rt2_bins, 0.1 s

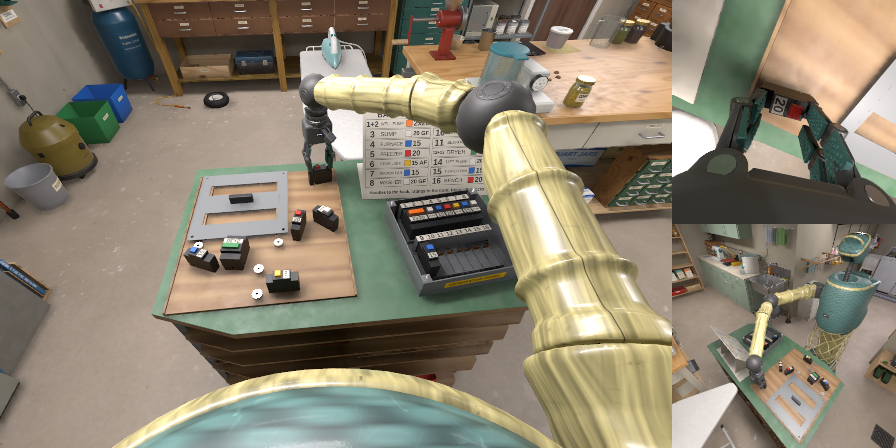R 941 39 960, 0 0 -100, -28 96 0, 54. Base. Head -1 48. Camera 129 -2 1563, 67 -1 -74, -2 -100 0

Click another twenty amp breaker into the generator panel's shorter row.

0 128 128 128 128 128 128 184 128 128 128 128 128
